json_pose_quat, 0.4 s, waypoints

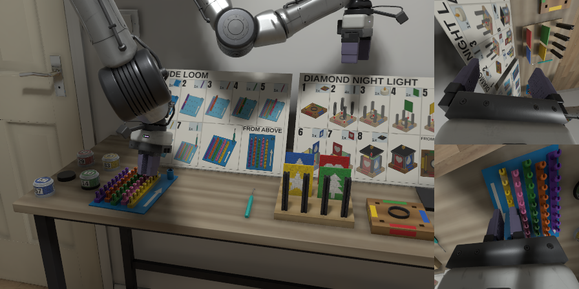R 85 -6 869, -3 -34 -94, -100 7 0, 15. L 555 277 1130, 4 -8 -100, -27 -96 6, 94. Base. Camera 552 -832 1300, -30 88 -36, 95 32 -1
{"right": {"position": [0.085, -0.006, 0.869], "rotation": [0.127, 0.672, -0.720, 0.117], "gripper": 0.015}, "left": {"position": [0.555, 0.277, 1.130], "rotation": [0.035, 0.990, -0.135, 0.027], "gripper": 0.094}, "base": [0.000, 0.000, 0.000]}

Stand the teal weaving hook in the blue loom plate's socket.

{"right": {"position": [0.132, 0.001, 0.875], "rotation": [0.099, 0.458, -0.882, 0.053], "gripper": 0.022}}
